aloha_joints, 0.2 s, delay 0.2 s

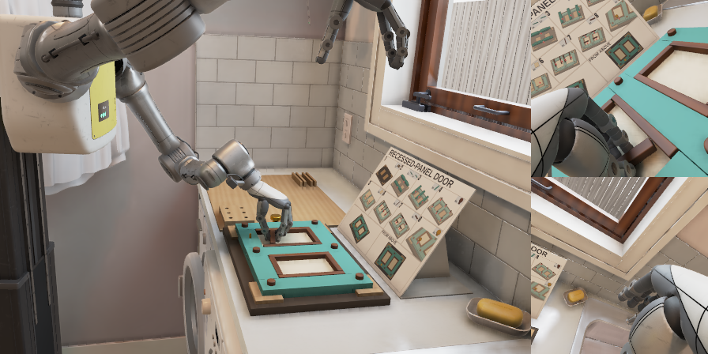R joints 79 74 -38 93 -104 96 -141, 626 -318 528, 0 0 -100, 99 -11 0, 104, tips 9 -10 133, 25 112 135, 7 113 135, -11 113 131. L joints 24 23 -58 115 -2 -86 65, 535 42 51, 4 -3 -100, -100 8 -4, 8, tips 16 -36 135, 25 -60 136, 7 -61 135, -12 -60 131. Torso joints 914. Base. Camera 423 -1147 560, 7 96 -28, 100 -6 5
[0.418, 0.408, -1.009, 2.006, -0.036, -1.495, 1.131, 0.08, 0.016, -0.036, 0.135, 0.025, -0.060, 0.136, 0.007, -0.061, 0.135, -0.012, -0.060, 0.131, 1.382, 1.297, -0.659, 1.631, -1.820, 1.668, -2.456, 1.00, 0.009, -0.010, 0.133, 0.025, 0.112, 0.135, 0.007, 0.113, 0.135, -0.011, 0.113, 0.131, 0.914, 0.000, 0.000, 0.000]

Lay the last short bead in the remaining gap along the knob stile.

[0.393, 0.319, -1.002, 1.963, -0.155, -1.636, 1.252, 0.00, 0.016, -0.057, 0.128, 0.023, -0.047, 0.132, 0.007, -0.057, 0.134, -0.011, -0.057, 0.130, 1.383, 1.296, -0.660, 1.631, -1.820, 1.668, -2.455, 1.00, 0.009, -0.010, 0.133, 0.025, 0.112, 0.135, 0.007, 0.113, 0.135, -0.011, 0.113, 0.131, 0.914, 0.000, 0.000, 0.000]
